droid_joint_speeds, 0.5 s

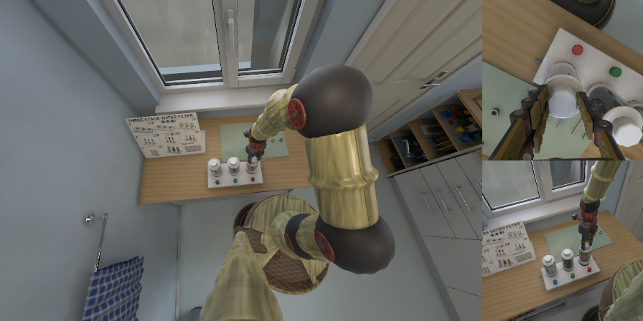R joints -30 4 45 110 0 20 162, 374 202 216, 0 0 -100, -74 67 0, 40. Torso joints 400. Camera 30 205 1065, 35 7 -93, 20 -98 0

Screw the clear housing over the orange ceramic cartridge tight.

[0.00, 0.00, 0.00, 0.00, 0.00, 0.00, 0.01, 0.57, 0.000]
